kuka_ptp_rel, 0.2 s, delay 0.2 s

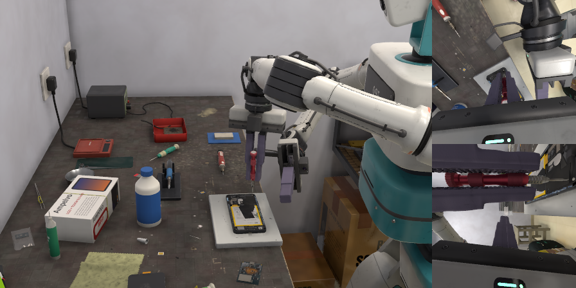R joints 31 65 -74 126 -7 22 -29, 311 -11 86, 15 99 -5, -16 -3 -99, 0. L joints 105 -17 -104 73 108 -85 162, 379 -128 78, 3 12 -99, -97 24 0, 11. Torso joints 275. Base. Camera 432 973 646, 3 -91 -41, -100 -4 1

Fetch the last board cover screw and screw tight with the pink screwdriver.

R: GRIP(0.5)
L: PTP_REL {A1 -0.37, A2 -0.08, A3 -0.28, A4 0.01, A5 -0.27, A6 0.30, A7 0.09}
L: GRIP(0.0)
